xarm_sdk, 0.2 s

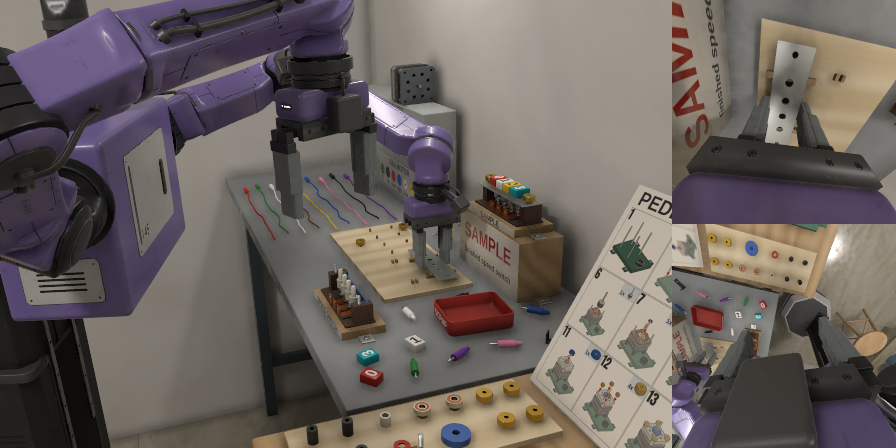R 410 -246 313, 1 0 -100, -76 -65 0, 94. L 578 211 28, 0 0 -100, -96 -29 0, 40. Base. Camera 441 -968 545, -3 94 -35, 100 1 -6
right.set_servo_cartesian([410.1, -246.3, 313.1, -179.8, -0.3, -49.7])
right.set_gripper_position(850)
left.set_servo_cartesian([577.7, 210.9, 27.9, -180.0, -0.1, -73.0])
left.set_gripper_position(359)
base.move(0.0, 0.0, 0.0)

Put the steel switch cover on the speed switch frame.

right.set_servo_cartesian([410.0, -246.3, 313.1, -179.8, -0.3, -49.7])
left.set_servo_cartesian([577.1, 209.6, 43.8, -179.9, -0.2, -73.0])
left.set_gripper_position(268)
base.move(-0.1, 0.0, 0.0)
